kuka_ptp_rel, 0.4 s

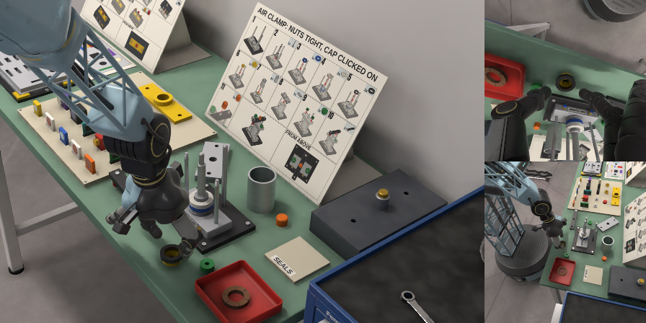R joints 76 44 48 131 -72 20 -76, 511 -256 58, 23 7 -97, -26 96 0, 51, tips 0 -38 176, 30 121 160, 0 36 178, -30 125 157. Torso joints 569. Base. Camera -7 -1116 981, 50 63 -60, 80 -60 4

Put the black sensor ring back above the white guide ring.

PTP_REL {A1 -3.90, A2 1.08, A3 -4.80, A4 -0.41, A5 -5.12, A6 -2.84, A7 4.93}
GRIP(50.3)
